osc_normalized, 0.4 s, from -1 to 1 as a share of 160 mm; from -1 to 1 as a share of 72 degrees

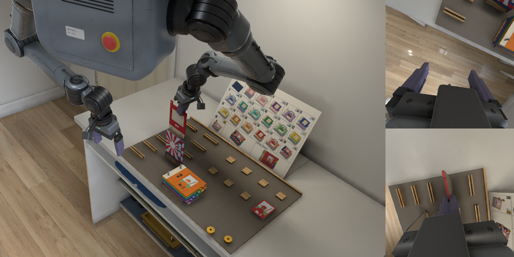R 433 -47 144, 14 28 -95, 90 -43 0, 3. L 93 84 165, 17 -3 -99, -22 -98 0, 94. Base. Camera -803 -502 1053, 76 24 -60, 36 -93 8

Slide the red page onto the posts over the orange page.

[0.001, -0.001, 0.588, 0.000, 0.000, 0.000, 1.00, 0.000, 0.000, 0.000, 0.000, 0.000, 0.000, -1.00, 0.000, 0.000, 0.000]
